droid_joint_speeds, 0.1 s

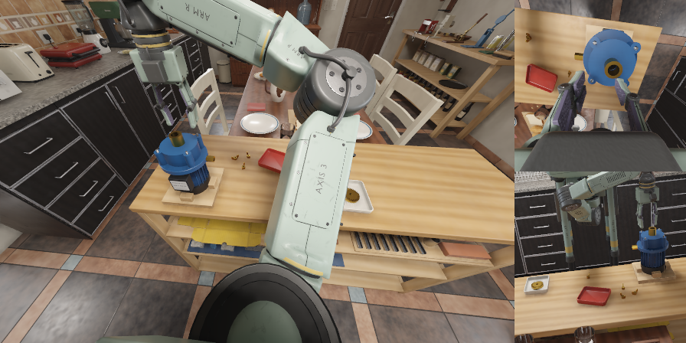R joints 22 121 -69 88 -58 109 72, 618 237 264, 0 0 -100, -10 99 0, 50. Torso joints 601. Base. Head 5 47. Camera 235 7 490, 68 6 -73, 9 -100 0

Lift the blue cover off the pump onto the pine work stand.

[-0.05, -0.04, -0.08, 0.13, -0.02, -0.13, 0.11, 0.58, 0.000, 0.000, 0.000, 0.00, 0.00, 0.00]
